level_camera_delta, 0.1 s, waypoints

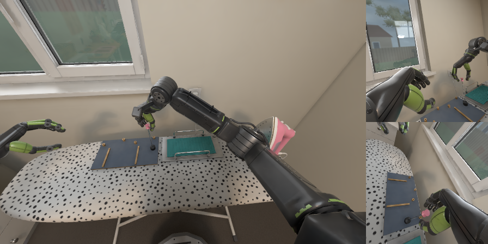R -151 400 402, 0 100 0, -83 0 55, 34, tips 15 22 124, 21 71 125, 4 72 126, -12 72 122, -27 74 109. L -408 337 283, 64 63 44, -6 60 -79, 36, tips 15 -22 124, 21 -73 126, 4 -72 125, -13 -73 121, -28 -75 109. Base. Head -6 43. Camera 1432, 0 68 73, 100 0 0

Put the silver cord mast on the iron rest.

R500499500500500500488t500507500i500492500m500491500r500492500l500493500 L499500500500500500499t500500500i500501499m500500500l500500500 B500500500 E499500
